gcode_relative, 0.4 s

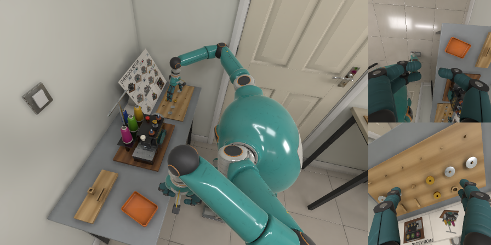R 506 -322 91, 0 0 -100, 29 96 0, 121, tips 0 -70 148, 12 68 149, -12 68 149. L 233 412 313, 1 0 -100, 100 8 1, 30, tips 0 24 129, 12 -23 131, -12 -23 131. Base. Camera 179 618 918, 17 -64 -75, -95 -30 4

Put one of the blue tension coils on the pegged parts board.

T1 G91 G1 X0.7 Y0.7 Z1.0 A0.0 B0.0 C0.5 S126.1
T1 M100 (thumb) 0.0 3.1 -0.5
T1 M100 (index) 0.0 -4.7 0.8
T1 M100 (middle) 0.0 -4.9 0.9
T2 G91 G1 X0.0 Y0.0 Z0.0 A0.0 B0.0 C0.0 S29.6
